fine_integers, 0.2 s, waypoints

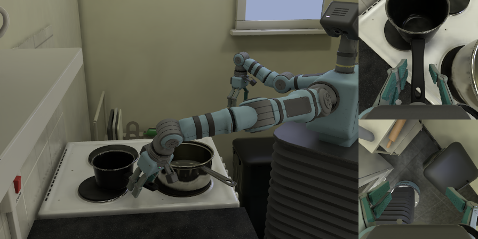R 553 -212 915, 0 0 -100, 0 -100 0, 120. L 343 687 959, 51 -4 -86, -8 -100 0, 52. Camera -352 1361 1546, 59 -72 -37, -77 -63 0
55257,-21159,91479,31411,-7,-15,11995,34262,68740,95933,30086,-1157,8222,5164

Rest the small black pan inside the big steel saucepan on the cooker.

55239,-21141,91470,31416,-7,-14,11999,34237,68791,95949,30093,-1150,8233,1161
